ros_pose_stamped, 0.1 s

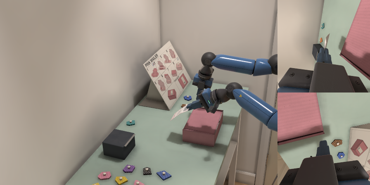R 616 32 116, 19 7 -98, 91 37 21, 0. L 530 225 175, 81 32 -50, -47 -18 -87, 0. Base. Camera -292 1345 964, 64 -62 -45, -71 -70 -6
right_pose: {position: {x: 0.6155, y: 0.0320, z: 0.1164}, orientation: {x: 0.554, y: 0.826, z: 0.085, w: 0.060}}
right_gripper: {position: 0.0000}
left_pose: {position: {x: 0.5296, y: 0.2248, z: 0.1748}, orientation: {x: -0.715, y: 0.489, z: -0.280, w: 0.414}}
left_gripper: {position: 0.0003}
base: {forward: 0.0000, left: 0.0000, turn_left: 0.000}

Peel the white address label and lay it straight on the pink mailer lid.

right_pose: {position: {x: 0.6158, y: 0.0322, z: 0.1162}, orientation: {x: 0.554, y: 0.826, z: 0.085, w: 0.060}}
left_pose: {position: {x: 0.5103, y: 0.1727, z: 0.1724}, orientation: {x: -0.715, y: 0.490, z: -0.281, w: 0.412}}
left_gripper: {position: 0.0002}
base: {forward: -0.0001, left: -0.0001, turn_left: 0.000}
